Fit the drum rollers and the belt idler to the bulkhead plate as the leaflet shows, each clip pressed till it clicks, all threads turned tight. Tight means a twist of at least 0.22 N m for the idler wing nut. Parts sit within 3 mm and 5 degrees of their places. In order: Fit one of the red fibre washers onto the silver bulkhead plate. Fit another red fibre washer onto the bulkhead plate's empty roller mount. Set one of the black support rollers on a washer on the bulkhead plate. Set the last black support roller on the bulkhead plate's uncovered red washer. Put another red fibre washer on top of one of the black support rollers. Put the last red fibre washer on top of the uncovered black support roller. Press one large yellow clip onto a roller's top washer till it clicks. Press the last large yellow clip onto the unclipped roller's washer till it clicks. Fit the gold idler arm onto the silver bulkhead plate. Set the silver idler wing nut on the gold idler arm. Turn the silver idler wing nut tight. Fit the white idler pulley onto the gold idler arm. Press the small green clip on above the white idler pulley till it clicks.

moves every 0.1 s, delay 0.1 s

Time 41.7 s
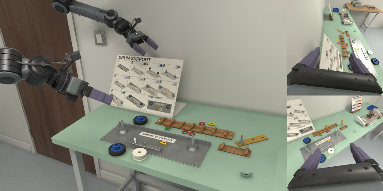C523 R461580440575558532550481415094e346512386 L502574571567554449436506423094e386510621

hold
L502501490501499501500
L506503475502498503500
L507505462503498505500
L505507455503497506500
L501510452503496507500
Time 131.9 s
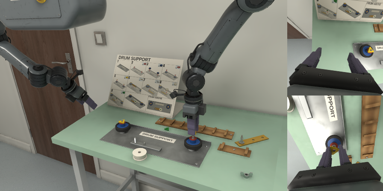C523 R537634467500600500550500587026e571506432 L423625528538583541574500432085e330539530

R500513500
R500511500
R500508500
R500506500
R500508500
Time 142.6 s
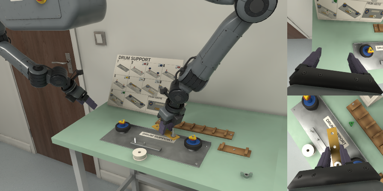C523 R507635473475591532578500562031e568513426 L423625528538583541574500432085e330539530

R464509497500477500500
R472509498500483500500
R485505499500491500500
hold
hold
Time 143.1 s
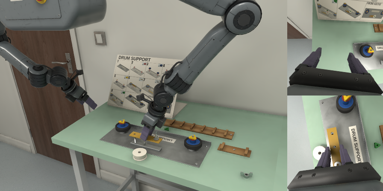C523 R489639472465591521550499586031e565521438 L423625528538583541574500432085e330539530

R501500500
R500501500
R500505500
R501510500
R501513500
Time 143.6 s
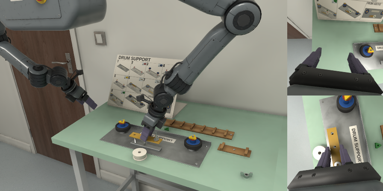C523 R490640472465591521550500586031e565522439 L423625528538583541574500432085e330539530

R501514500
R501514500
R500512500
R500507500
hold
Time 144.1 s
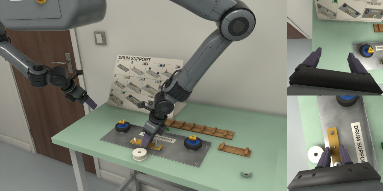C523 R490648472464591521550500586031e562527441 L423625528538583541574500432085e330539530

hold
R500501500500500500513
hold
hold
hold
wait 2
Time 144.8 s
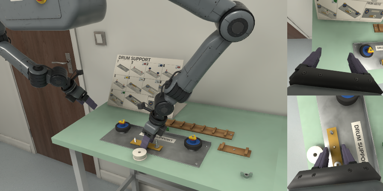C523 R490649472464591521550500586044e562527441 L423625528538583541574500432085e330539530

hold
hold
R503489499500502500492
R507479497499506499500
R517480491498515498500
R526485486498524497500
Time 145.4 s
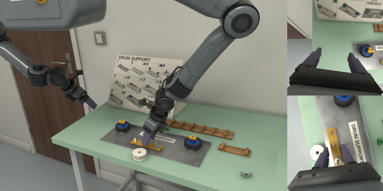C523 R492643471467592523557500582036e564524438 L423625528538583541574500432085e330539530

R532489482497529497500
R534492481496529497500
R534495482496529497500
R533498482496529498500
R534499480496529499500
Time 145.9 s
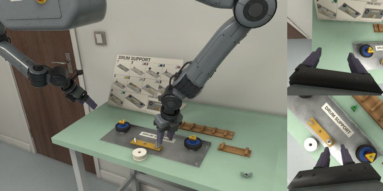C523 R510638461487595529591500541036e567515421 L423625528538583541574500432085e330539530

R535499480496529499500
R534500480495529499500
R533500480495529499500
R533501480495529500500
R533502478495529501500
